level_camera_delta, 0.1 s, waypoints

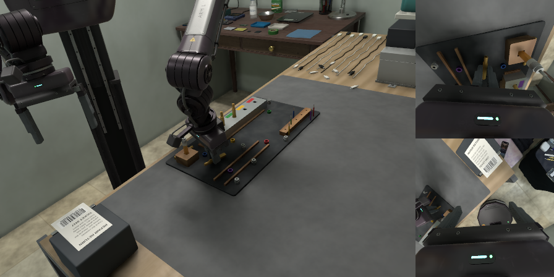R -348 319 593, 12 99 -13, -98 10 -15, 110. L -50 510 702, 9 96 25, -57 -16 81, 9. Base. Camera 539, -7 54 84, 99 13 0

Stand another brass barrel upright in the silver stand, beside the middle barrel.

R500500501501500501500 L500488502490499511491 B500500500
